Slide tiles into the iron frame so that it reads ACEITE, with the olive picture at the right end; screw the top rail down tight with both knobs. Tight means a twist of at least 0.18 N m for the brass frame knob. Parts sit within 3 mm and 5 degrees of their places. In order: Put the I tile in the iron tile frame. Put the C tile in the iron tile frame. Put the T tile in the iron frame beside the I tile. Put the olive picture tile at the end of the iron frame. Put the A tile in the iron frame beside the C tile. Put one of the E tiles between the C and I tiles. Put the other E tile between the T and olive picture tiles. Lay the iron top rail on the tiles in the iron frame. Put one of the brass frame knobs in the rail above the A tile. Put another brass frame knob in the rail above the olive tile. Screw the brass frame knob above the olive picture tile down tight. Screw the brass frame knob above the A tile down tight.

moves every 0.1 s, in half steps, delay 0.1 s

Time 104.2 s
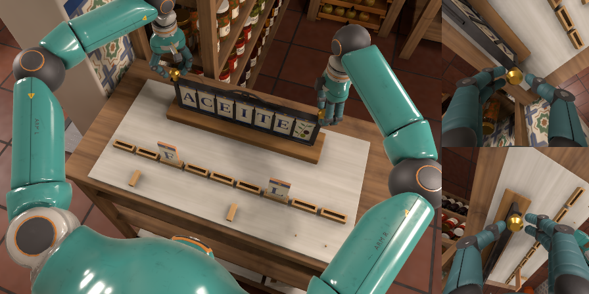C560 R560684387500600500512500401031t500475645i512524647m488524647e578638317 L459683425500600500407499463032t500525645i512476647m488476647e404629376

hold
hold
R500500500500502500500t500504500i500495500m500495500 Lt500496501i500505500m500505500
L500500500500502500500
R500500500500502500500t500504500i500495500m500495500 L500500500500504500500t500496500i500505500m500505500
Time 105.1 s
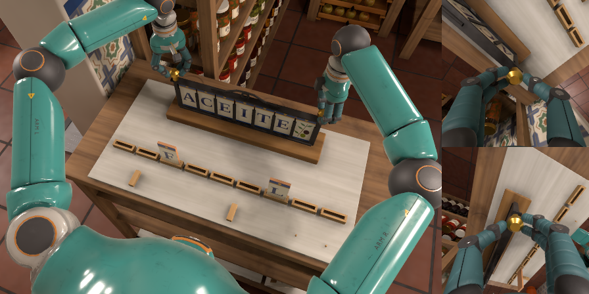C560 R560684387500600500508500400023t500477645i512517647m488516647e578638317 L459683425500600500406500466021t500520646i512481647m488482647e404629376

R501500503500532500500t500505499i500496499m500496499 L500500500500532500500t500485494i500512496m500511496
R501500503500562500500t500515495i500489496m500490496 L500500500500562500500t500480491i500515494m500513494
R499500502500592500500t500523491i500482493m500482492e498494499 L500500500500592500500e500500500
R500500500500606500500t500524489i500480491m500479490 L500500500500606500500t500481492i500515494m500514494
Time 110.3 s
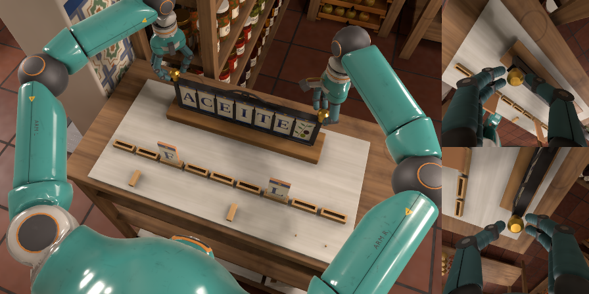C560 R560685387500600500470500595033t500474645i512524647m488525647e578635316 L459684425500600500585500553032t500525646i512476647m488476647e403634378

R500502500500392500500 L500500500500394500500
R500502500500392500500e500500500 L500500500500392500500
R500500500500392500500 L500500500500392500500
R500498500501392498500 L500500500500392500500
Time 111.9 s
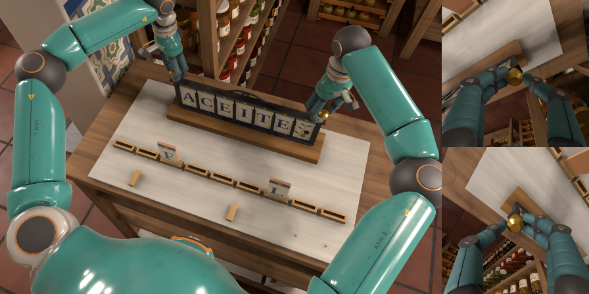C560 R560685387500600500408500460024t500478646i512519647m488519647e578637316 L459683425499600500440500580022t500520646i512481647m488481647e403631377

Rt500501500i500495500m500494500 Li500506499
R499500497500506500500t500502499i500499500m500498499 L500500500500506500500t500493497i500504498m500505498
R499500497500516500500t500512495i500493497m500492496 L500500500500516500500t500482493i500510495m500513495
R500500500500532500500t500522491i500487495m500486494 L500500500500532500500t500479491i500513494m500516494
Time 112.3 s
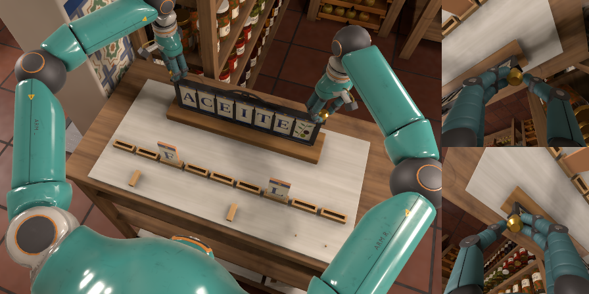C560 R560685387500600500407500464021t500478646i512517647m488517647e578637316 L459683425499600500444500583021t500520646i512483647m488481647e403631377

R500500500500560500500t500528487i500481492m500480492 L501500498500560500500i500514495
R498498499500586500500t500524489i500484493m500482493 L501500498500584500500i500514495
R498498499500598500500t500519492i500488495m500486495e498490499 L501500498500596500500t500479491i500515494m500516494
R498498499500600500500 L501500498500600500500t500477489i500516493m500518493
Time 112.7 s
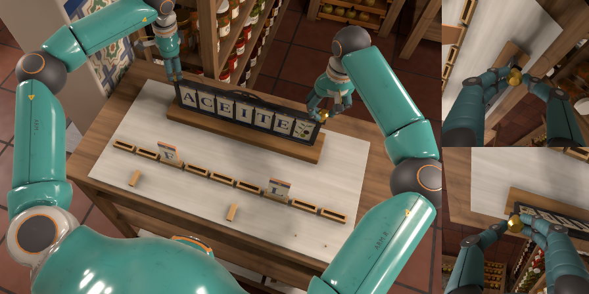C560 R560685387500600500401500513018t500481645i512515646m488516646e578637316 L459684426500600500489500599019t500519645i512484646m488482646e403632377

R498498499500602500500 L501500498500602500500t500474487i500518492m500520492
R498498499500602500500 L502500496500602500500
R498498499500602500500e499492497 L502500496500600500500
R498498499502602501500 L500500496499600502500
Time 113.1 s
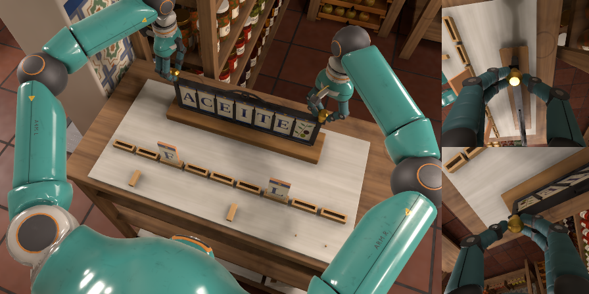C560 R560685387500600500436500577018t500481645i512516646m488516647e578636316 L459684426500600501559499581018t500518645i512484646m488483646e403634378

R499498497502600501500t500520491i500487495m500485494 L500500496499600502500
R499498497499600502500t500519492i500488495m500486494e499490497 L500500496500600500500
R498498499499602502500 L498500495500600500500
R498498499500602500500 L497500496500600500500e496496498
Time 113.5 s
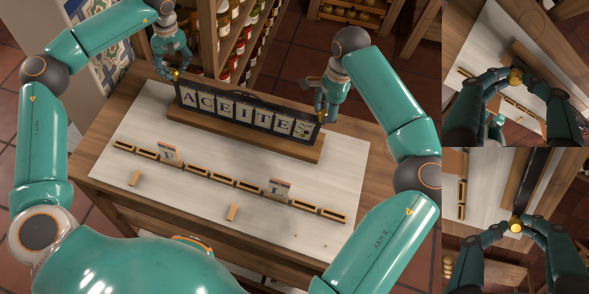C560 R560685387500600500515500599018t500481645i512516646m488517646e578634315 L460684426501600501599499511018t500518645i512484646m488483646e403635378

R498498499500602500500 L497500496499602502500
R501498498500602500500 L497500496499600502500
R500498500500602500500 L497500496500600500500
R501498498500598500500e498490499 L496500498500598500500
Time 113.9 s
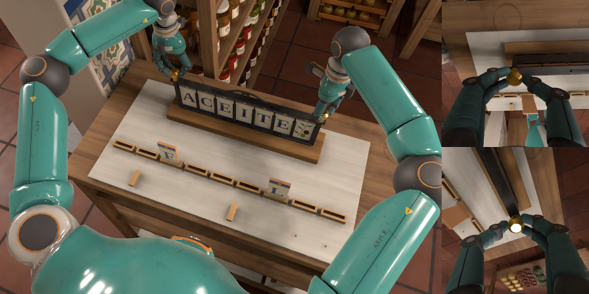C560 R560685387500600500579500562018t500481645i512516646m488517646e578634316 L460684425500600500581500441018t500518645i512484646m488483646e403636378

R499498497500584500500 L496500498500584500500
R499498497500564500500t500519492i500487495m500484494 L496500498500564500500
R499498497500544500500t500522490i500485494m500482493 L496500500500546500500
R499498497500530500500t500524489i500483493m500480492 L496500500500530500500
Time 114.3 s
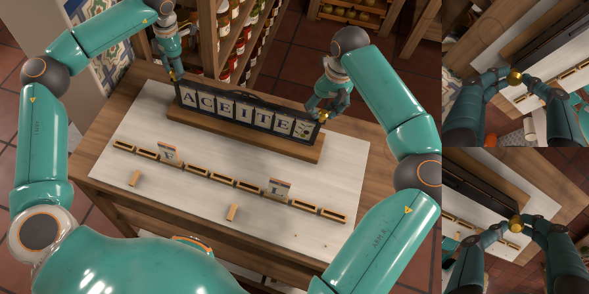C560 R560685387500600500598500520018t500481645i512516646m488517646e578632315 L460684425501600500545500411018t500518645i512484646m488483646e403636378

Rt500525488i500482492 L496500500500514500500
R499498497500504500500m500479491
hold
hold
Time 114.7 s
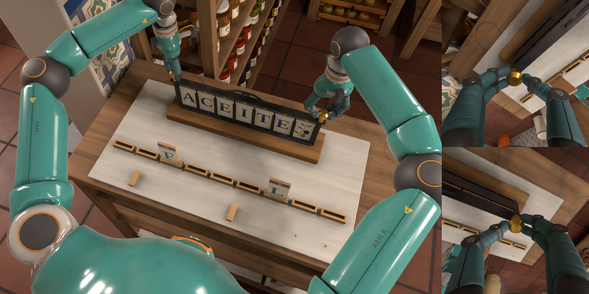C560 R560685387500600501600500510017t500482645i512516646m488517646e578632315 L460684425501600500536500407018t500518645i512484646m488483646e403637378

R501498498500522500500 L496500500500522500500
R501498498500544500500 L496500500502544501500
R499498497500548500500e497490501 L496500500502548501500
R499498497500540500500 L496500500500540500500
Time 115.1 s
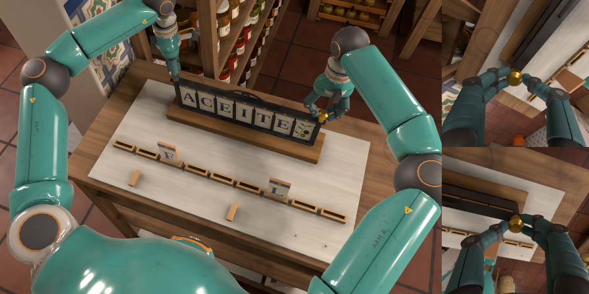C560 R560685388500600501599500486017t500482645i512516646m488517646e578632315 L460684425500600500512500401018t500518645i512484646m488483646e403637378

R499498497499524502500 L496500500499524502500
hold
hold
R499498497500524500500 L497500501500512500500
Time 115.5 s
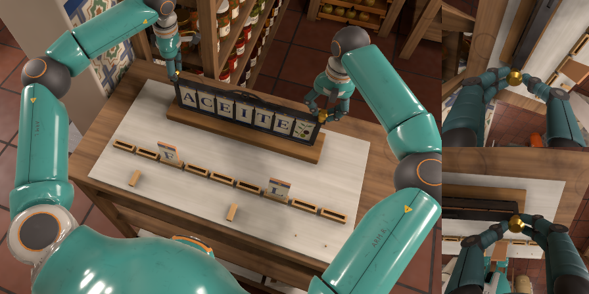C560 R560685388500600500597500476017t500482645i512516646m488517646e577631315 L460684425500600500502500400018t500518645i512484646m488483646e403637378

R499498497500546500500 L497500501500524500500
R499498497500548500500 L497500501500528500500
R499498497500540500500 L497500501500524500500
R499498497500524500500
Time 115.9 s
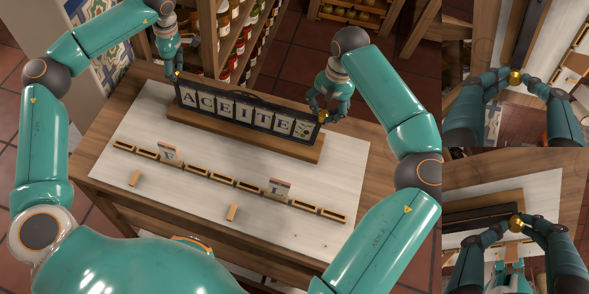C560 R560685388500600501585500447017t500482645i512516646m488517646e577631315 L459684425500600500485500401018t500518645i512484646m488483646e403637378

hold
L497500501500502500500
hold
Rt500519492i500487495m500484494 Lt500481492i500514495m500515495
R499496497t500507498i500495499m500494499 L497498501t500493498i500505499m500505499
Rt500499500i500501500m500501500 Lt500501500i500499500m500499500
R499496497t500498500i500502500m500502500 Lt500502500i500498500m500498500
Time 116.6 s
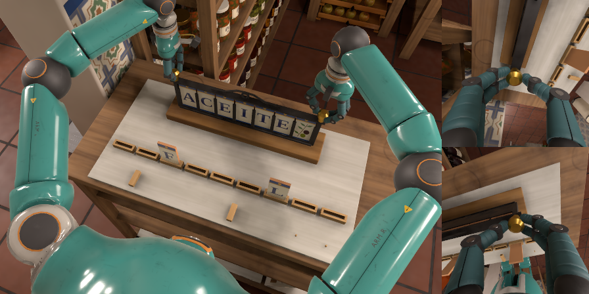C560 R560685388500600501583500444019t500481646i512516646m488517647e577631315 L459684425500600500483500401019t500519646i512483647m488483647e403637378

R499496497t500497499i500503499m500503499 L498498499t500503500i500497500m500496500
R498494499t500497499i500504499m500504499 L500494500t500503500i500496500m500496500
R500492500t500488500i500513500m500512500 L500490500t500512500i500487500m500487500
R500482500t500485500i500519500m500516500 L500480500t500515500i500483500m500485500
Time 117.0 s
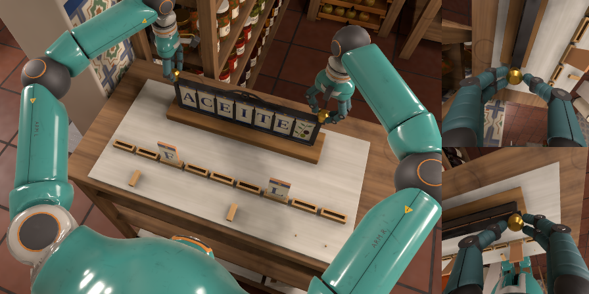C560 R560684387500600500583500444026t500477645i512520646m488521646e577630315 L459683425500600500483500401027t500523646i512479647m488479647e403637378

R500468500t500488500i500514500 L500468500i500487500
R499446497t500494500i500508500m500508500 L501446498
R497432494e488464498 L499432493
R491432478 L492432476
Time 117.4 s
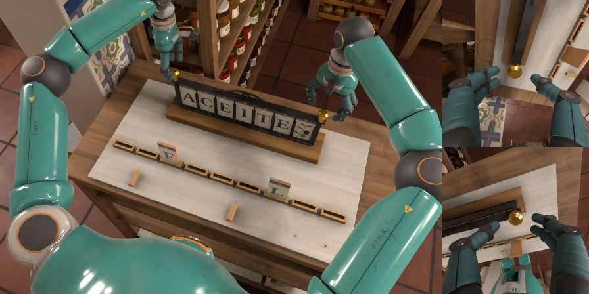C560 R560677387500600500583500444054t500464645i512535646m488534646e576628315 L459676425500600500483500401054t500536646i512465647m488466647e404634378

R485444459 L484444458
R477464436 L476462438500500500500
R471476422 L473476423
R470486419 L469486421e434486475
